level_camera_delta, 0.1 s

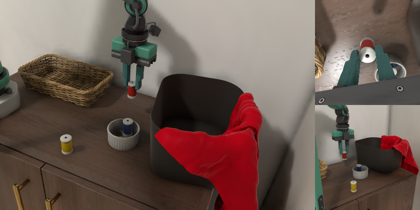R -32 398 705, 0 100 0, 91 0 -41, 26. Camera 511, 5 55 83, 100 -9 0

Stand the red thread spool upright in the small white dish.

R490488434500508500495
